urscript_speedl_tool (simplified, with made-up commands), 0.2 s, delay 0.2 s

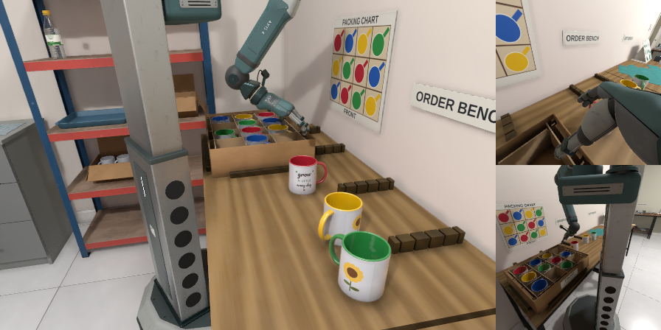R 136 281 930, 47 81 35, 59 0 -81, 92, tips 15 -7 124, 21 100 126, 4 100 126. Base. Camera 442, -2 41 91, 100 5 0

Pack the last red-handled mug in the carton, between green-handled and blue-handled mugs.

speedl(in_tool([0.000, 0.000, 0.000, 0.00, 0.00, 0.00]), a=5)
rq_move(11)
set_thumb([0.000, 0.000, 0.000])
set_index([0.000, 0.000, 0.000])
set_middle([0.000, 0.000, 0.000])
set_base([0.076, -0.004, -0.57])
